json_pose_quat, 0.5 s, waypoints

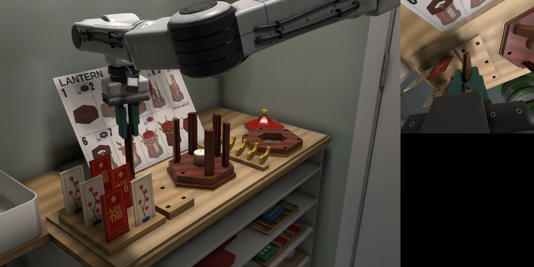R 806 231 172, 0 1 -100, -31 -95 -1, 17. Base. Camera 91 784 527, 62 -69 -38, -75 -66 -1
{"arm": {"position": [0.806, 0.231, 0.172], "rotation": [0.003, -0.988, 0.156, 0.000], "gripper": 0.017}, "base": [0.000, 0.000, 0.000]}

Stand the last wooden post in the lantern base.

{"arm": {"position": [0.786, 0.198, 0.181], "rotation": [0.000, -0.838, 0.546, -0.001], "gripper": 0.000}}
